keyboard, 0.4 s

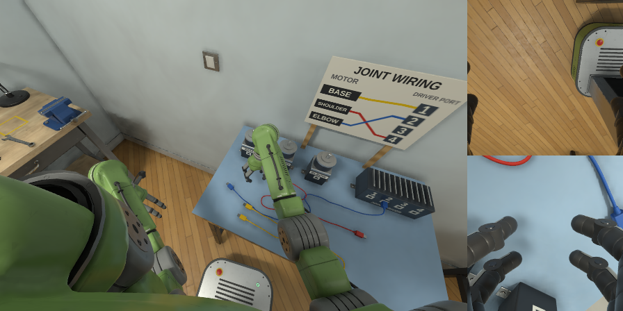R 100 685 391, -3 100 -2, -98 -3 -22, 46, tips 19 -31 146, 18 31 147, -18 31 146, -18 -31 147. L -356 692 254, 0 100 0, 96 0 -27, 126, tips 18 74 147, 18 -74 147, -18 -74 147, -18 74 147. Base. Camera 777, 0 81 59, 100 0 0

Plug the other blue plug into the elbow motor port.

R> a64 f26 s22 i1 q23 l1 x1
